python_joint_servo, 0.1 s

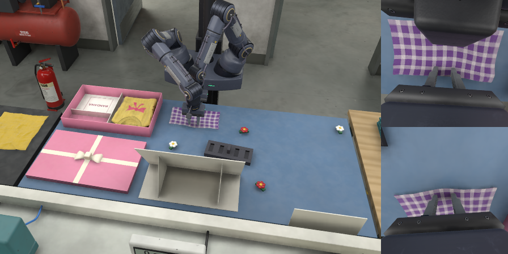R joints -8 64 26 77 -42 66 -129, 495 10 19, -13 0 -99, 1 -100 0, 34. L joints -47 49 -20 112 -15 25 46, 400 6 21, 14 0 -99, 1 -100 0, 32. Torso joints 487. Base. Camera 1776 214 1213, -72 -12 -69, -17 98 0
right.servo_j([-0.145, 1.118, 0.447, 1.348, -0.740, 1.150, -2.259])
right.gripper.move(0.034)
left.servo_j([-0.822, 0.863, -0.348, 1.954, -0.256, 0.444, 0.800])
left.gripper.move(0.032)
torso.move(0.487)
base.move(0.000, 0.000, 0.000)

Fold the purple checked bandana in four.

right.servo_j([-0.145, 1.124, 0.445, 1.348, -0.742, 1.144, -2.257])
left.servo_j([-0.817, 0.869, -0.348, 1.953, -0.257, 0.437, 0.799])
